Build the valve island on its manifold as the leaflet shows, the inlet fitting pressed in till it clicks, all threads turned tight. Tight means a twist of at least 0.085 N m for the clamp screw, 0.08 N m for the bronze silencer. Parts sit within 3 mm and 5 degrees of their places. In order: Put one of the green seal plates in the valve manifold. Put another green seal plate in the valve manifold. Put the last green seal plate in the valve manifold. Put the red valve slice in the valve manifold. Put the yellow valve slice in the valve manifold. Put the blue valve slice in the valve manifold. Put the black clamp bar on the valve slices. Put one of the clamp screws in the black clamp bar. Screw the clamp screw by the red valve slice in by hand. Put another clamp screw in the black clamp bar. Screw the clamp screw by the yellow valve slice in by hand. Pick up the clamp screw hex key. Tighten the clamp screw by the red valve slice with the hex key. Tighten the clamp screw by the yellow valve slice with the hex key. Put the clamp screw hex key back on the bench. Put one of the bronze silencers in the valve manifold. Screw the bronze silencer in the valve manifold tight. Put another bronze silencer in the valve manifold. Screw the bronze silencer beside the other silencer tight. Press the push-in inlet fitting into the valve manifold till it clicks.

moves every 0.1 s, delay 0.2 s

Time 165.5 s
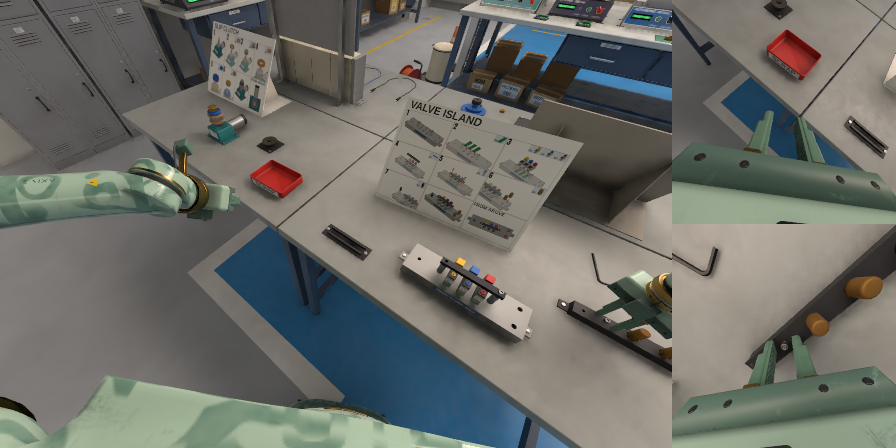C551 R649643292501600499536498407023e632559229 L437606353510576564599499485030e373543282

hold
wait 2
R499491499
R499477499
R500462500
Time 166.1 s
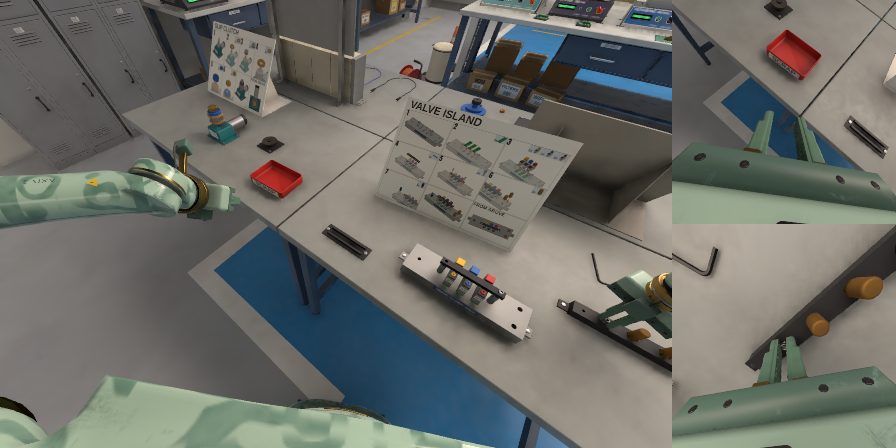C551 R649642292501600499536498407009e632558229 L437606353510576564599499485030e373543281

R500453500500500501500
R500449500500499501500
R499449500
R491452504500493501500
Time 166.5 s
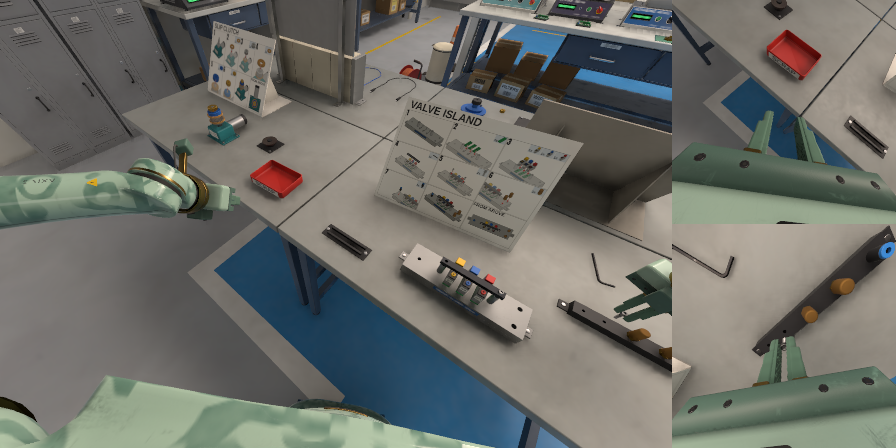C551 R649627293501600499536499407009e635549225 L437606353510576564599499485030e373543282

R479456510500484502500
R465467517499472503500
R452482523499462505500
R442494527499455505500
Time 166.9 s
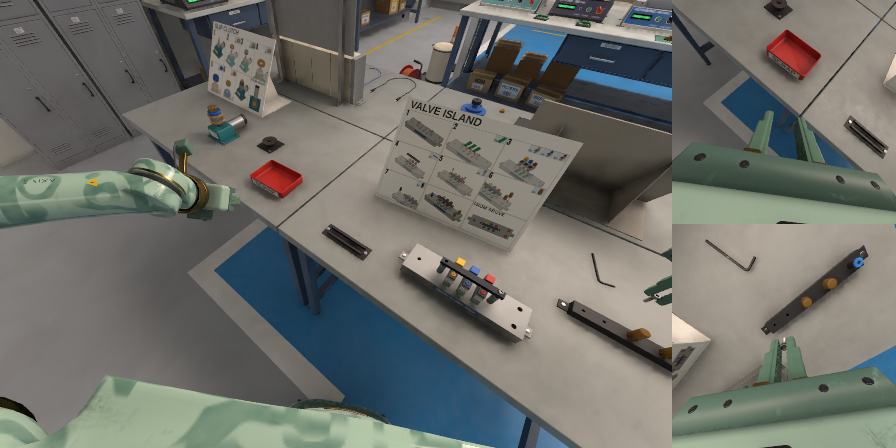C551 R644608296500600500550500414009e635546225 L437606353510576564599500485030e373543282

R440499528499453504500
R440500526500452503500
R440499524501452503500
R439499521502451502500
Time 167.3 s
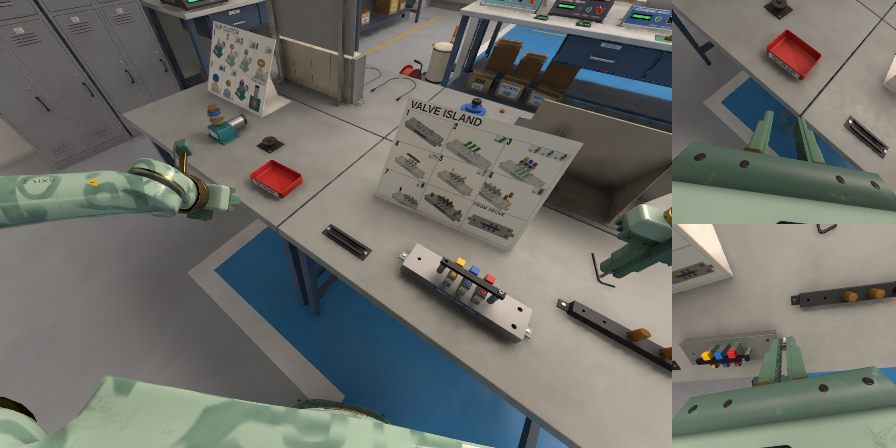C551 R617605308495600495595504470009e631555239 L437606353510576564599500485030e373543282

R438500520502450501500
R438500518503450501500
R438500517503449500500
R439502515504448499500
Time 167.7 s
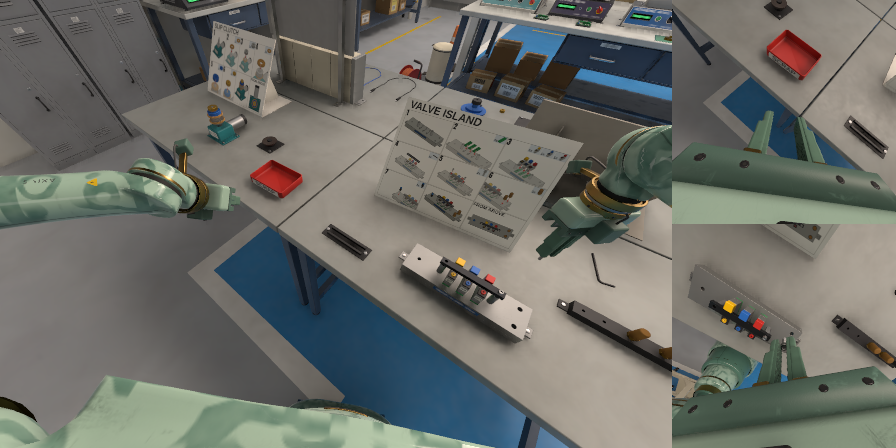C551 R595605316496600494595506531009e623562255 L437606353510576564599500485030e373543282

R440506513505449499500
R451516510504459499500
R468529506503473500500
R485534502502487501500
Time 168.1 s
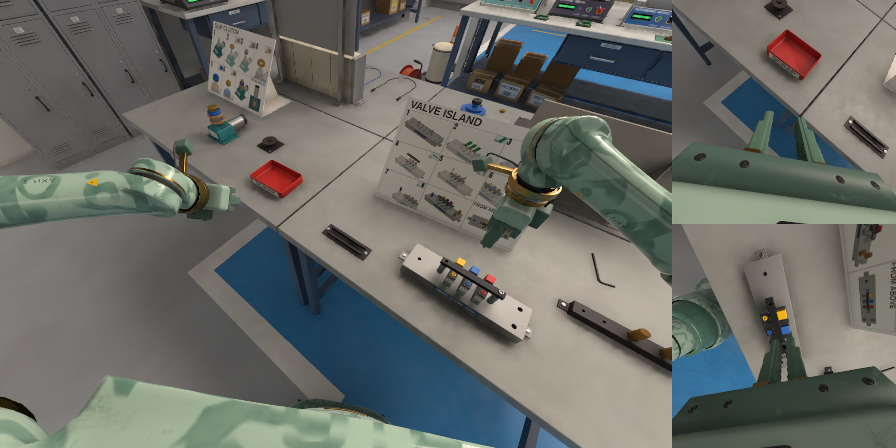C551 R568609323501600498544501590009e610571268 L437606353510576564599499485030e373543282

R495532500501495500500
R500523499
hold
hold
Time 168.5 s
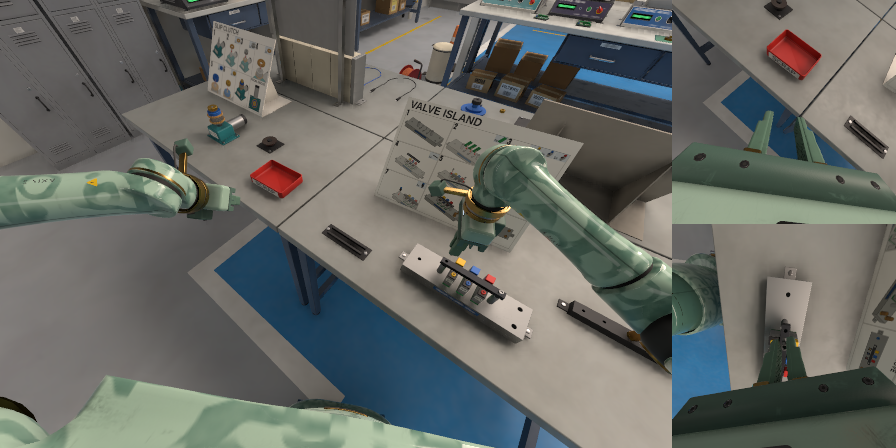C551 R564621324501600499532500595009e604580266 L437606353510576564599500485030e373543282

hold
R500500500
R500502500
R501505501e496507498
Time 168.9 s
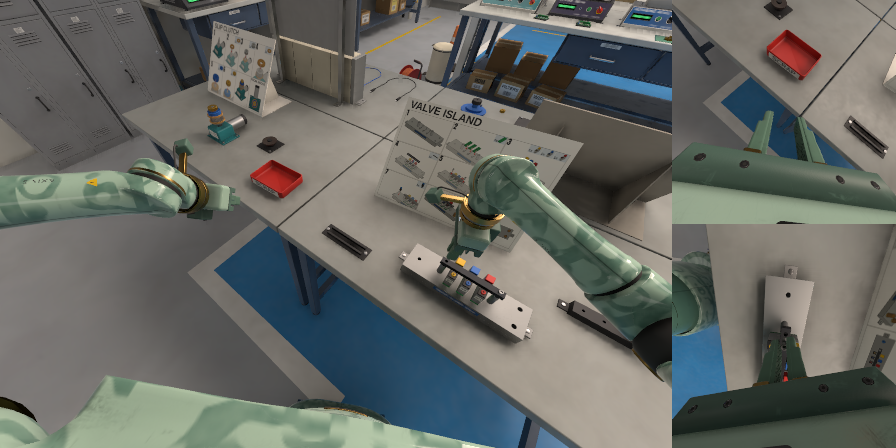C551 R564622324501600500532500595009e604581265 L437606353510576564599499485030e373543282

R501508501
R501511500
R500508499
R500504499
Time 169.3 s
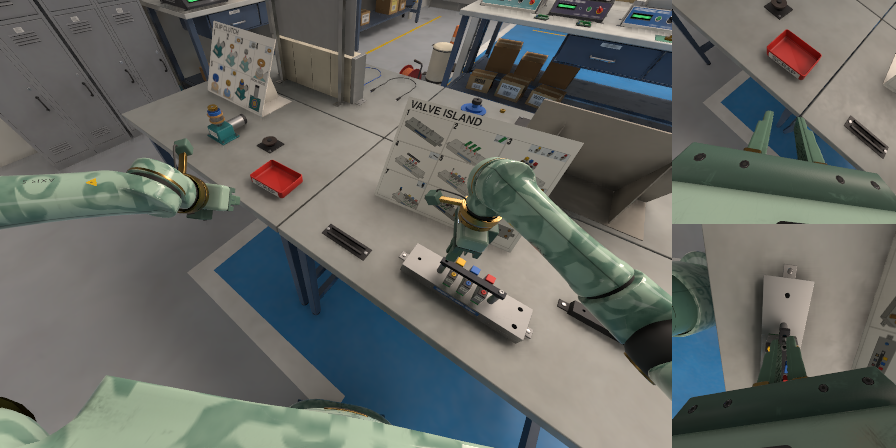C551 R564625324501600499532500595009e602583264 L437606353510576564599499485030e373543281

hold
hold
R499501499
R499503499
R499506499
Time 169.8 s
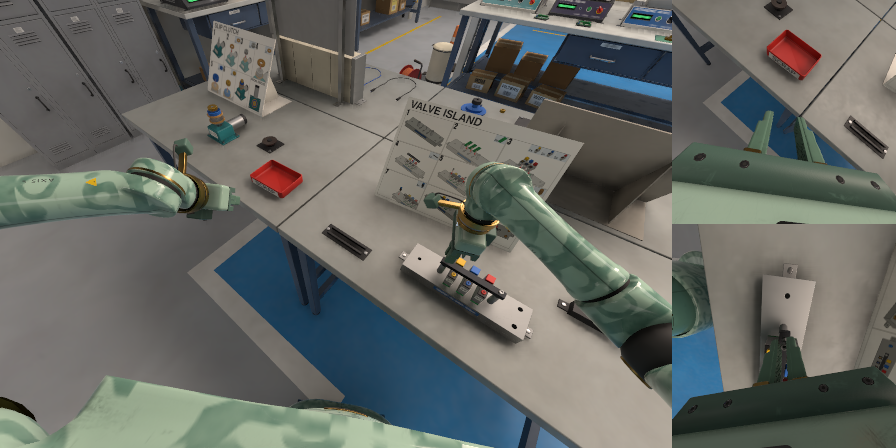C551 R564626324501600500532500595009e602584264 L437606353510576564599499485030e373543281

R500507500
R500505500
hold
R501500499
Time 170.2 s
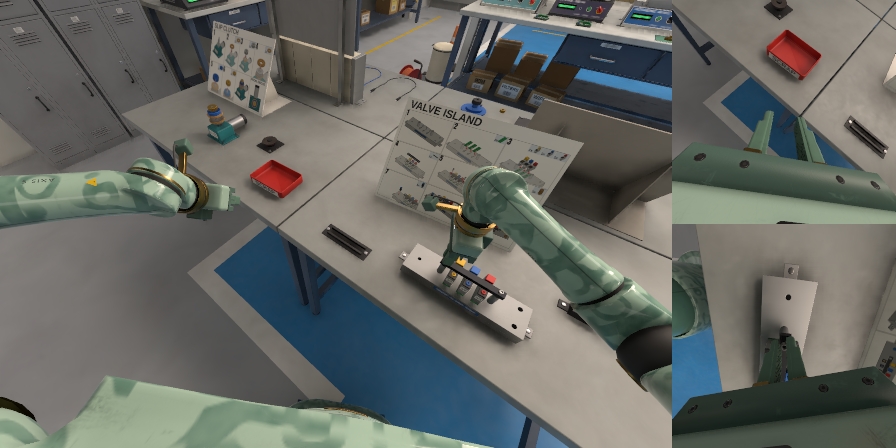C551 R564628324501600499532500595009e601585263 L437606353510576564599499485030e373543281

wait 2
R501501499
R501502499500504500500
R501502499500523500500
R501501499500544500500
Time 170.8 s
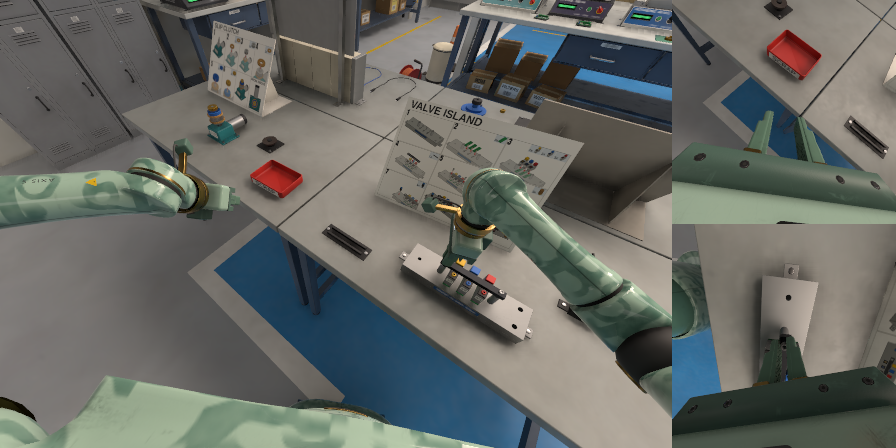C551 R564629324501600500537500593009e601586263 L437606353510576564599499485030e373543281

R501501499500556500500e501498500
R501501499499559500500
R501501499499559500500
R501501499500559500500
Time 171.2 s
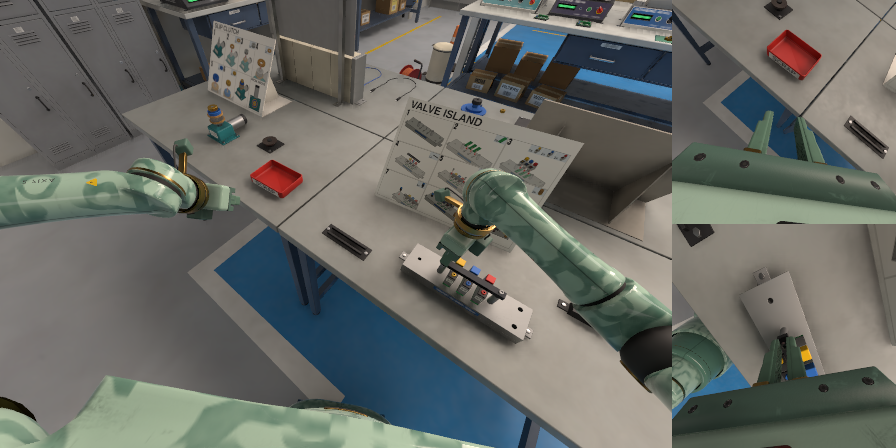C551 R564629324501600500587500549009e602585263 L437606353510576564599499485030e373543282

R501501499500558500500e502498501
R501501499499559500500
R500501499499559500500
R500501499499559500500
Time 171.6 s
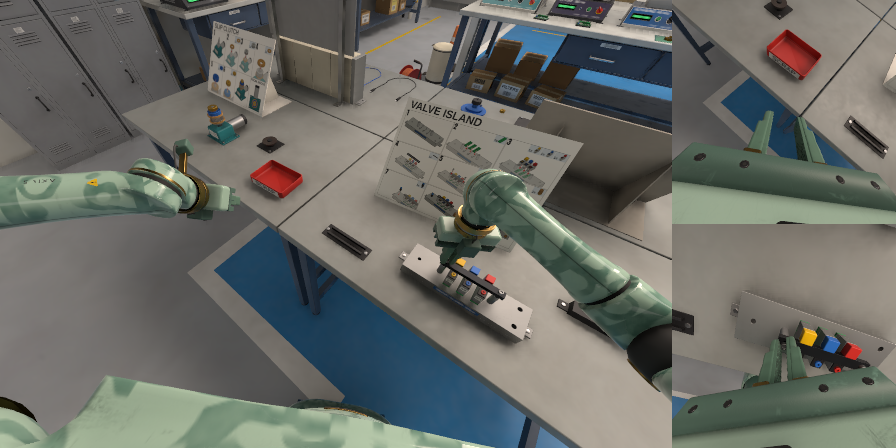C551 R564629324501600500591500458009e603583264 L437606353510576564599499485030e373543282

R500501499500558500500e501498500
R500501499500557500500
R500501499499558500500
R500501499499559500500
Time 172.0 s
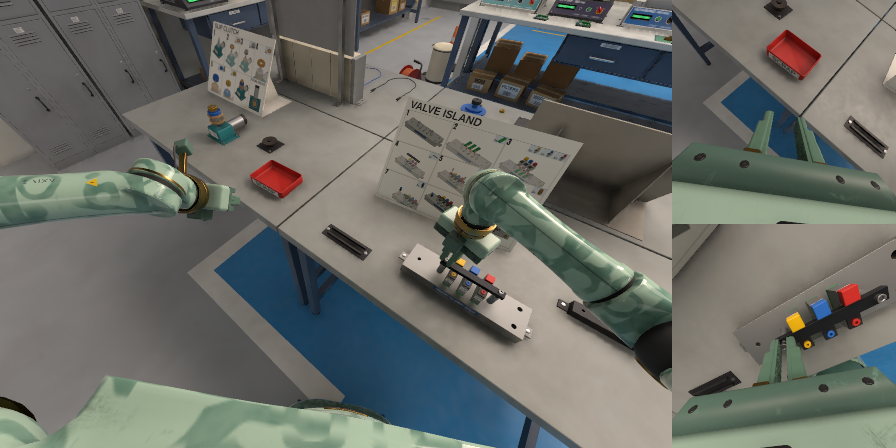C551 R564629324501600500530500405009e604582264 L437606353510576564599499485030e373543282

R500501499500559500500e501499501
R500501500500559500500
R500501500500559500500
R500501500500559500500
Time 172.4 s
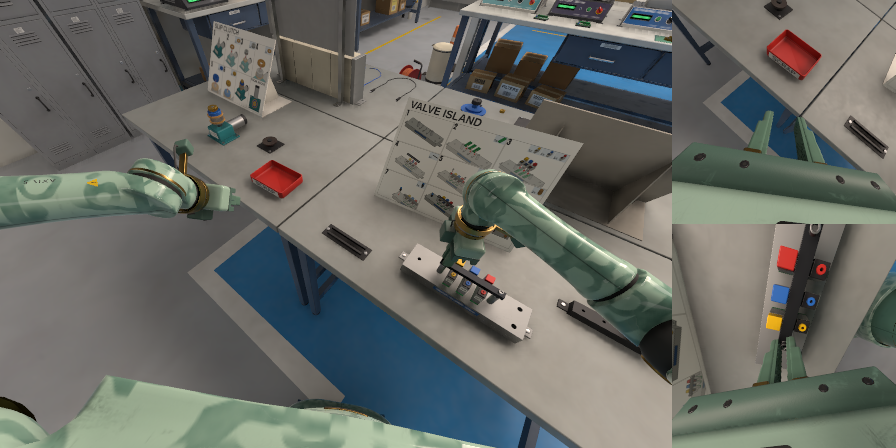C551 R564629324501600500458501409009e605580265 L437606353510576564599499485030e373543282

R500501500500559500500
R500502500500559500500e501499500
R500502500500558500500
R500502500500558500500
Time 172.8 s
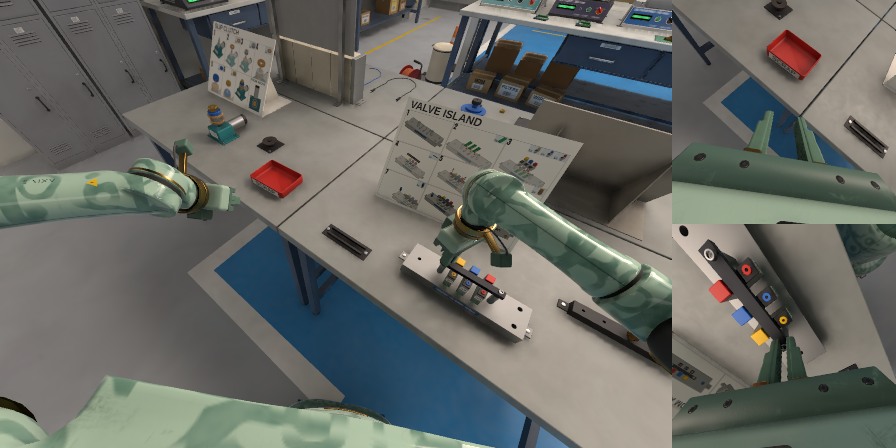C551 R564629324502600500404502471009e606578266 L437606353510576564599499485030e373543282

R500502500500559500500
R500502500500558500500e501499500
R500502500500559500500
R501502500500558500500
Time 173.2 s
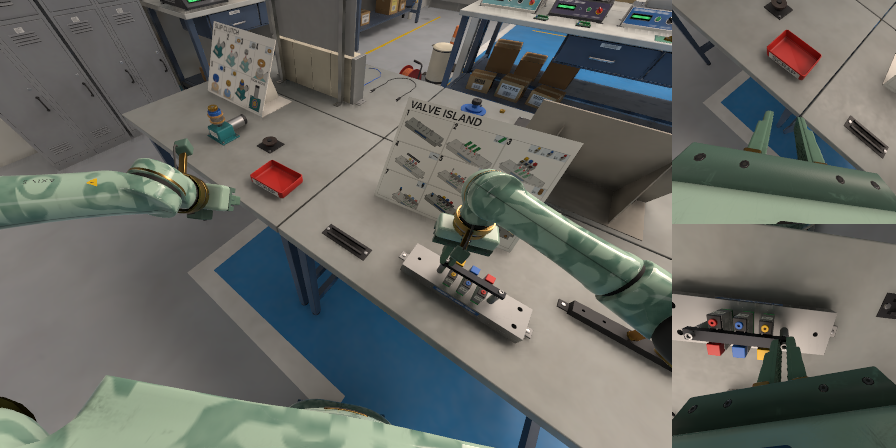C551 R564629324502600499420502560009e607577266 L437606353510576564599499485030e373543282

R501502500500550500500
R501501500500541500500
R501501500500524500500
R501501500500509500510
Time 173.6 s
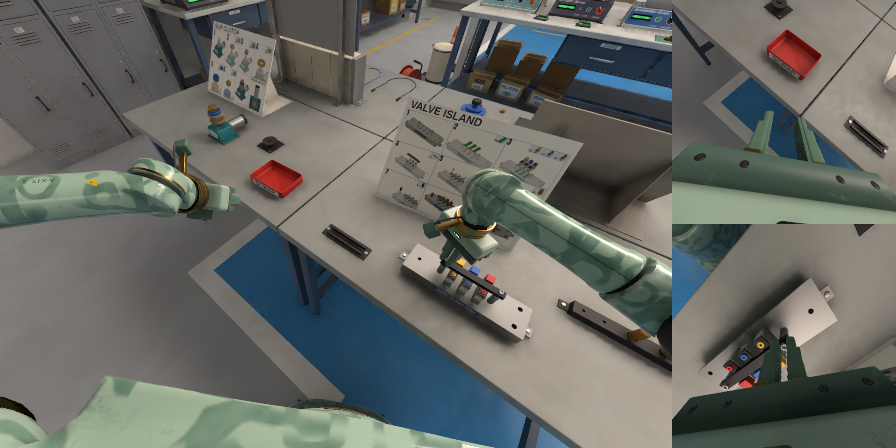C551 R564629324501600499474501597009e608575267 L437606353510576564599499485030e373543282

R501501500500501500506
hold
hold
hold
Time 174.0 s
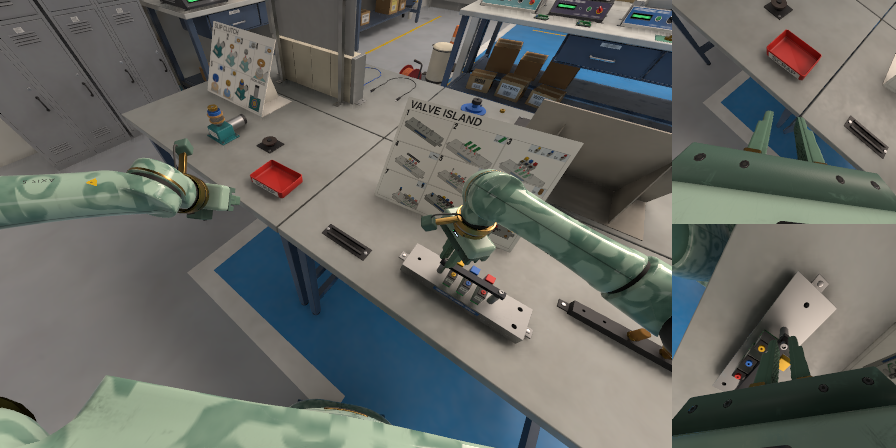C551 R564630324501600499477501597015e608575267 L437606353510576564599499485030e373543281

hold
R500497500500477500500e498503499
R500493500500454500500
R499494499501443500500
R500497499501442500500
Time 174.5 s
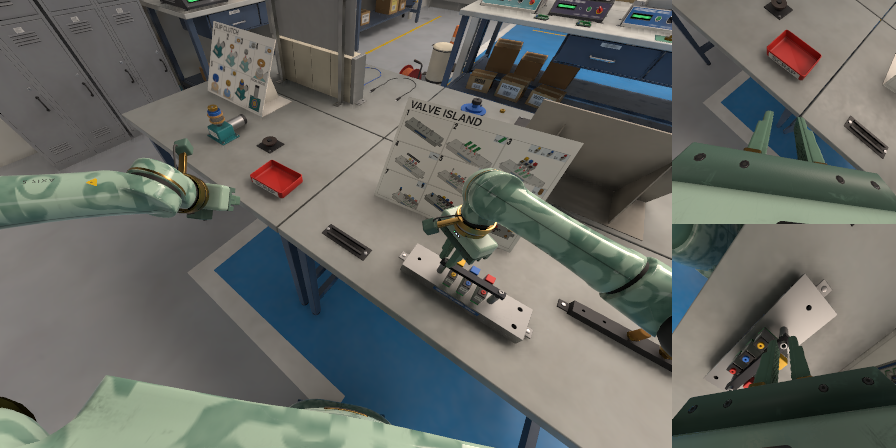C551 R564629324501600499447501585015e607576267 L437606353510576564599499485030e373543282

R500499499500443500500
R500498500500442500500e497506499
R500498500500441500500
R500500499500442500500
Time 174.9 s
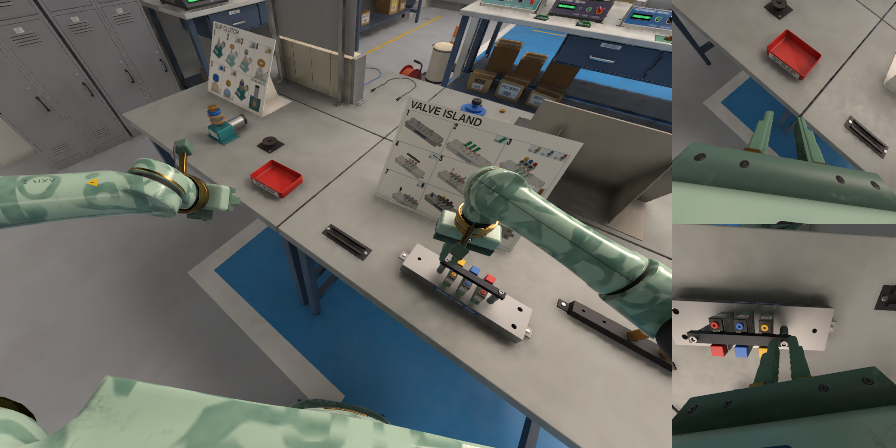C551 R564627324501600500402501518015e607577266 L437606353510576564599499485030e373543282

R501500500500442499500
R500500500500443499500e496506498
R500499500500442500500
R500500499500442500500
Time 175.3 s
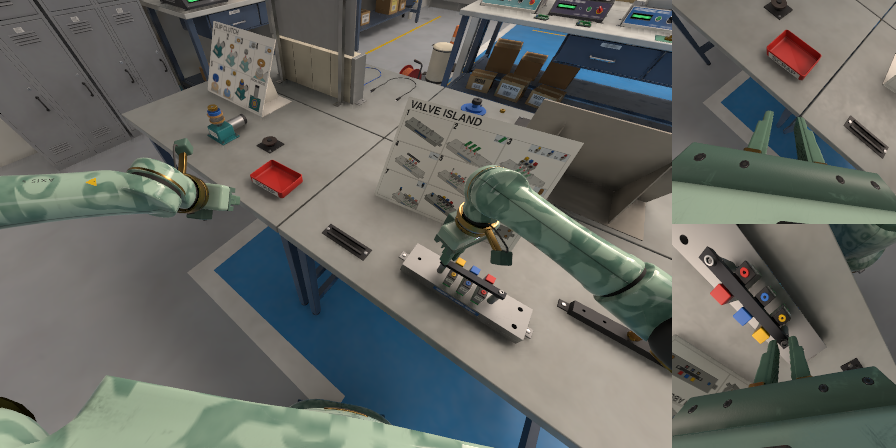C551 R564627324501600500428501431015e606579265 L437606353510576564599499485030e373543281

R500500499500442500500
R500500500500442500500e496506498
R500500500500443500500
R500500500501442500500
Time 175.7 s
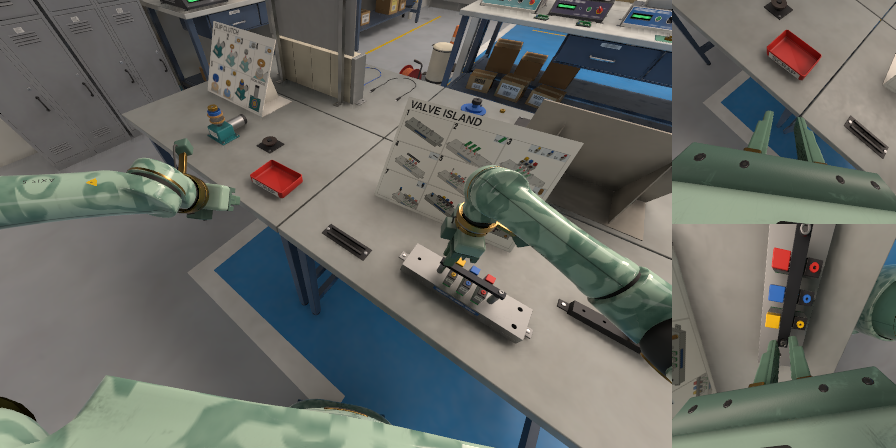C551 R564627324501600499493500400015e605581265 L437606353510576564599499485030e373543281

R500499499501441500500
R500499499500442500500e496506498
R500500500500442500500
R500500500500442500500
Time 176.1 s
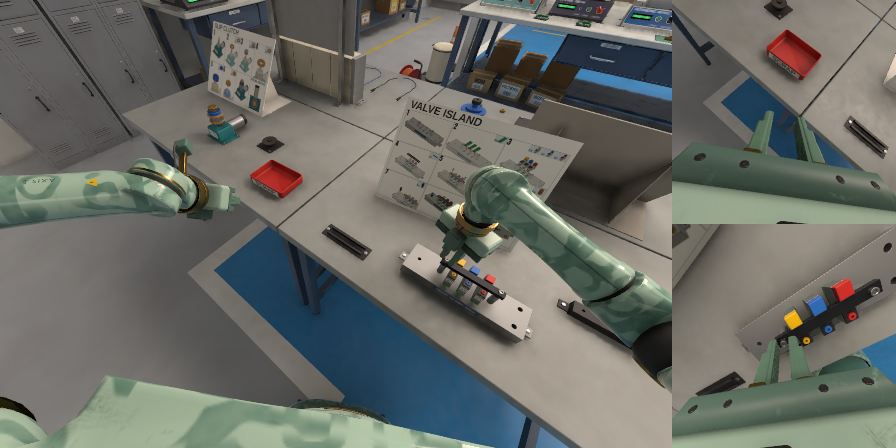C551 R564627324501600500569499428015e603583264 L437606353510576564599499485030e373543282

R500500499500442500500
R500500499500442500500e495506498
R500500499500442500500
R500499500501442500500
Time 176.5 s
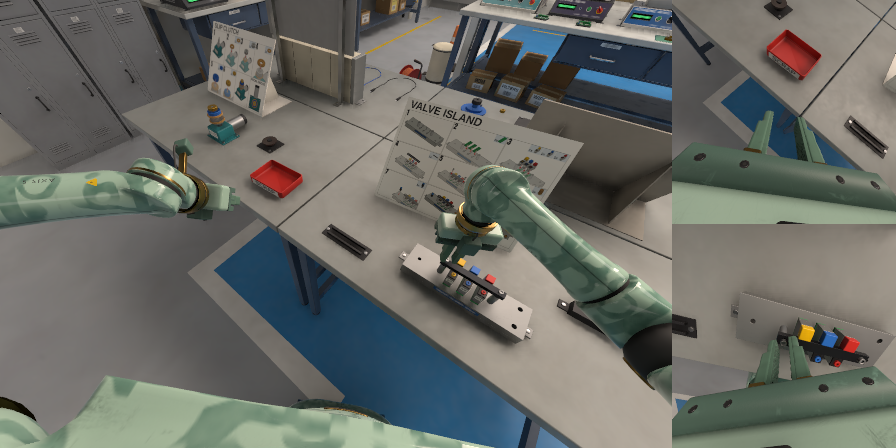C551 R564627324501600499600499503015e602585264 L437606353510576564599499485030e373543282

R500500500500442500500
R500502500500443500500e494507497
R500503500500450500500
R500504499500461500500
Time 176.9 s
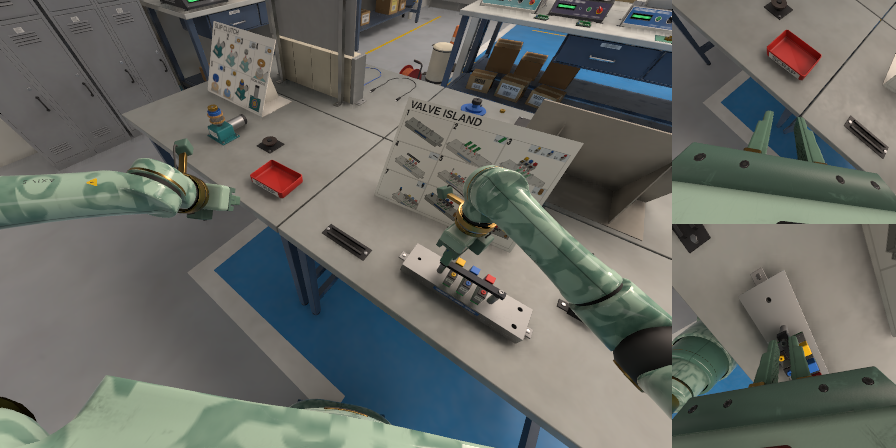C551 R564628324501600499557500582015e600587263 L437606353510576564599499485030e373543281

R501503499500477500500
R500501499500491500485
R500499500
hold
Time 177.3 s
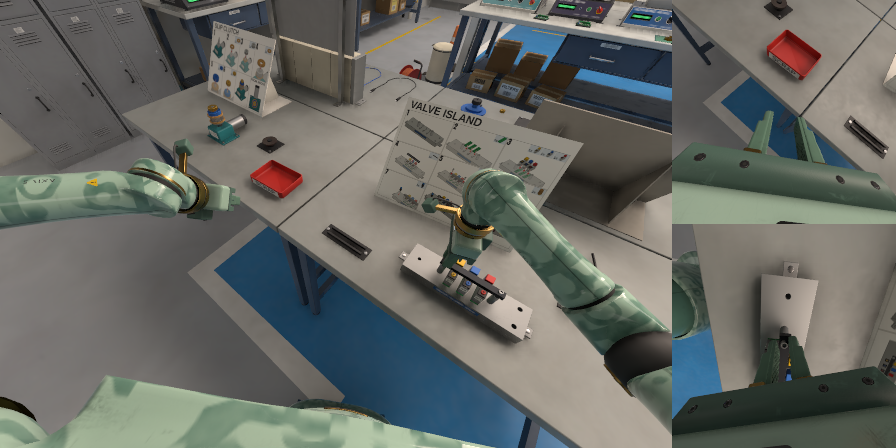C551 R564629324501600499532500595014e599588262 L437606353510576564599499485030e373543282

hold
hold
hold
hold
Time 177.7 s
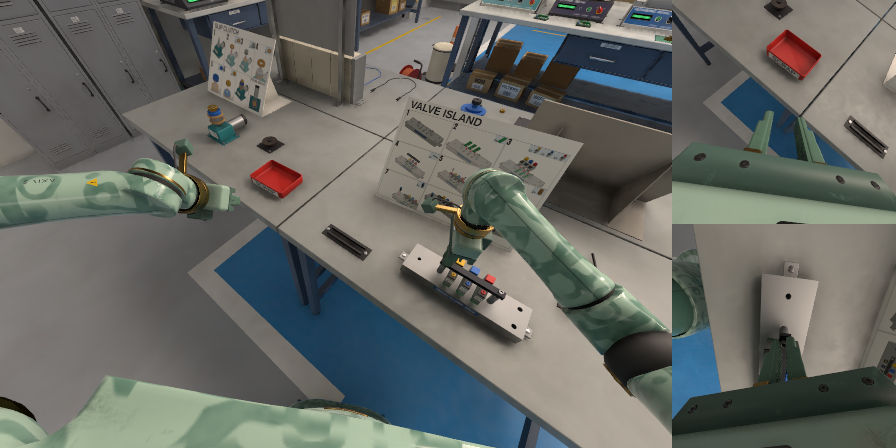C551 R564629324502600499532500595009e599588262 L437606353510576564599499485030e373543282

hold
hold
R500498499
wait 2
R500498499500523500500e500500500
R500498499500546500500
R500498499500557500500
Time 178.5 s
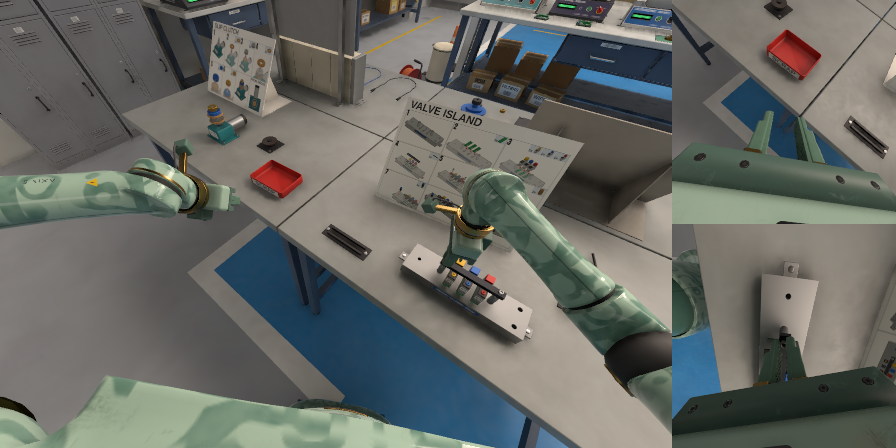C551 R564629324501600499543500590009e599588262 L437606353510576564599499485030e373543281

R500498500500558500500e504496501
R500498500500558500500
R500498500500559500500
R501498500500558500500
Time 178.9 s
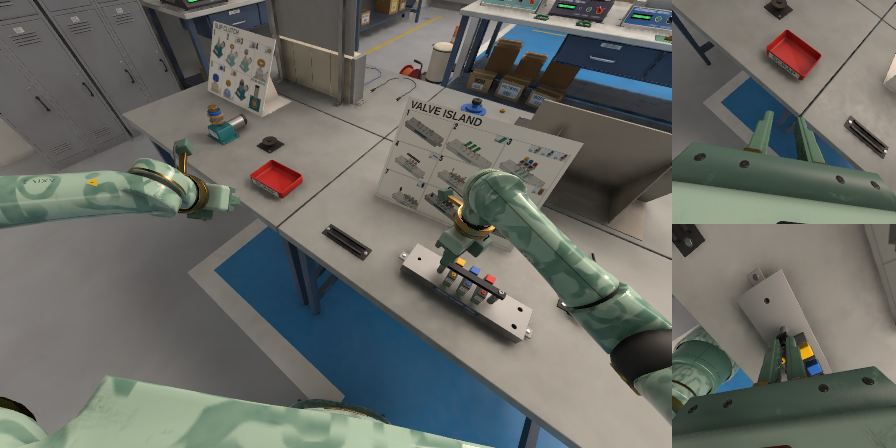C551 R564629323501600499592500539009e600587263 L437606353510576564599499485030e373543281

R501498500500558500500e503497501
R501498500500558499500
R501498500500558499500
R501498500500558499500e503496501
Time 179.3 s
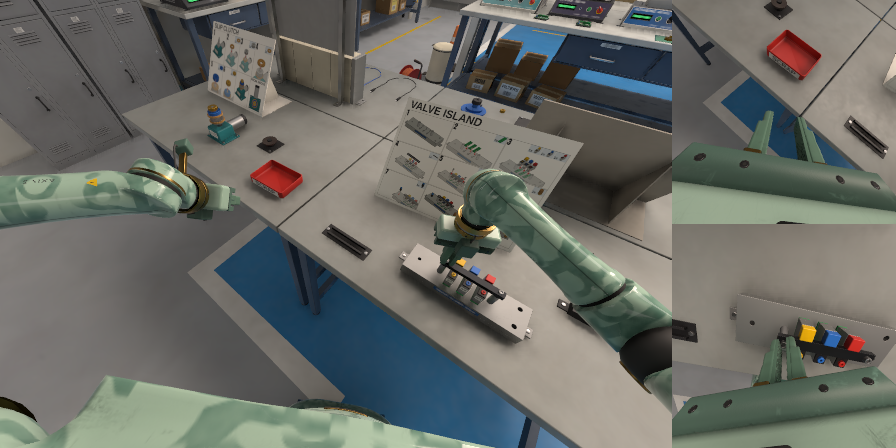C551 R564629323500600499585499448009e602585263 L437606353510576564599499485030e373543281

R501498500500558499500
R502498500500558499500
R502498499500558500500
R502498499500558500500e503496501
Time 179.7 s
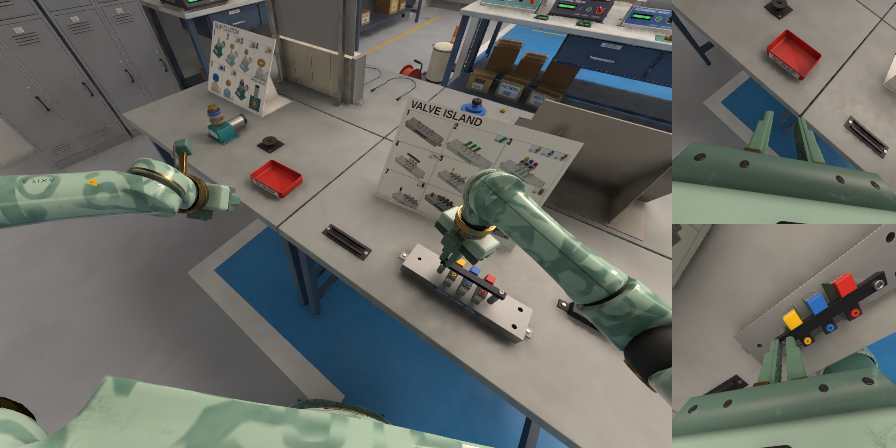C551 R564629324501600500519500402009e603583264 L437606353510576564599499485030e373543281

R502498499500559500500
R502498499499558499500
R502498499499558499500e502496502
R501498498499559500500
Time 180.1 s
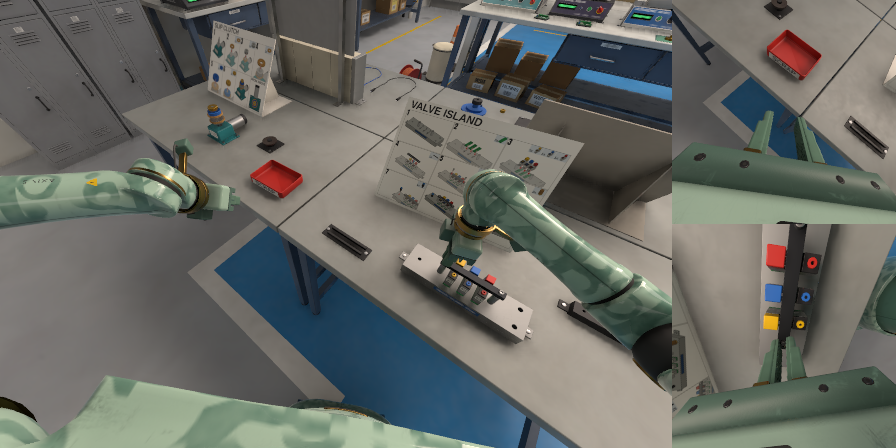C551 R564629324501600500440501420009e605581264 L437606353510576564599499485030e373543281

R501498498500559500500
R501498498500558500500
R501498498499557500500e502496502
R501498498499558500500
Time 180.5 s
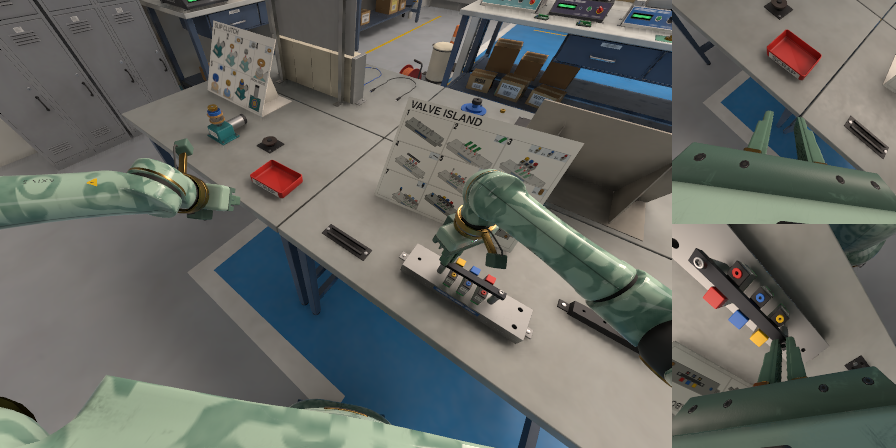C551 R564629324501600501402501482009e606580264 L437606353510576564599499485030e373543281

R501498498499558500500
R500499498500558500500
R500499498500557500500e502497501
R500498498499550500500
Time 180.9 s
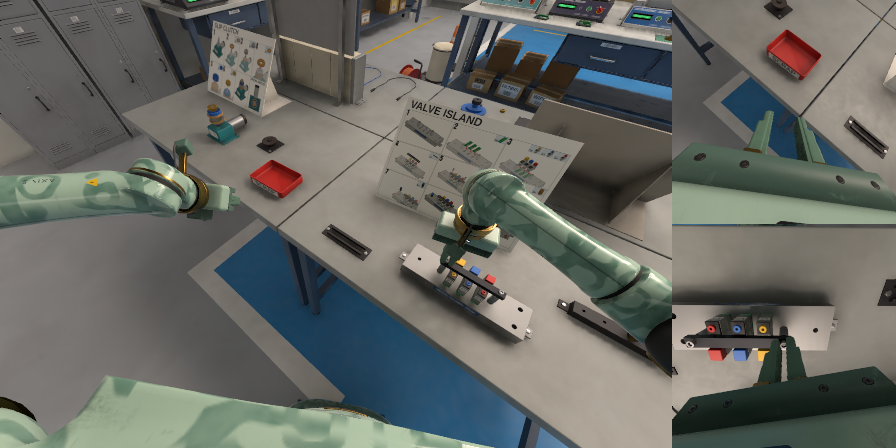C551 R564629324501600500420501561009e607578265 L437606353510576564599499485030e373543281

R500498498499539500500
R500498498500523500500
R500498499500509500510
R499498499500501500506
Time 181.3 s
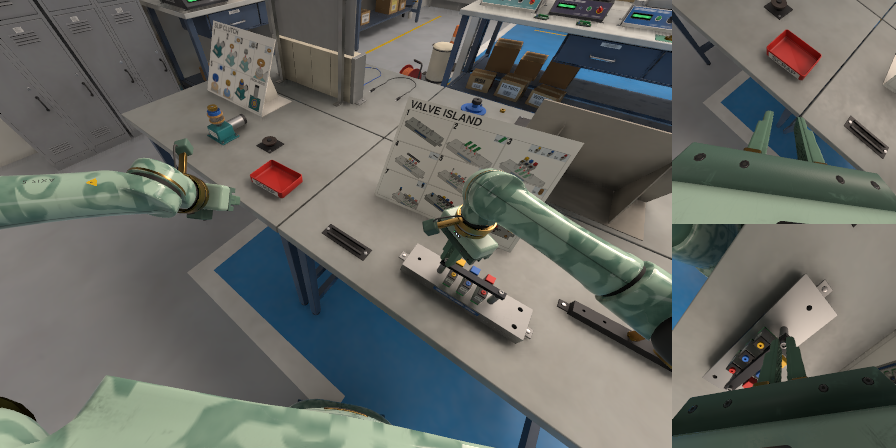C551 R564629324501600499474501597009e607577266 L437606353510576564599499485030e373543281

hold
R500500499
hold
hold
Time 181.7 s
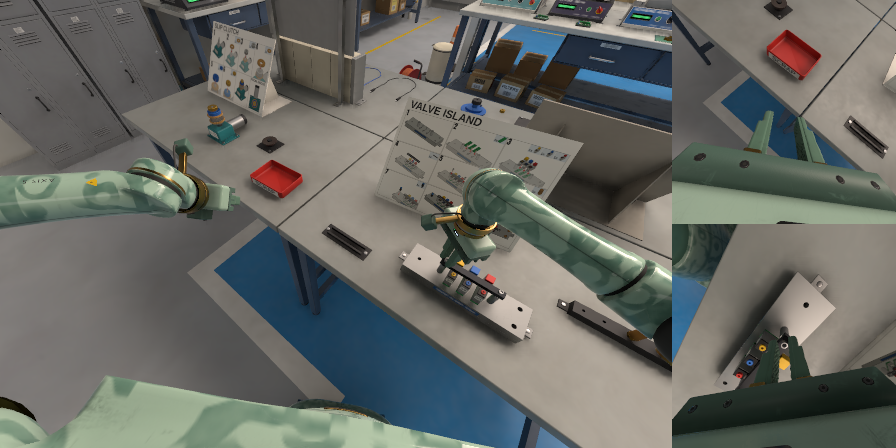C551 R564629323501600500477501597015e607577266 L437606353510576564599499485030e373543281

hold
R500497500500477500500
R500494500500454500500e498503499
R500495500500443500500
R500498499500442500500
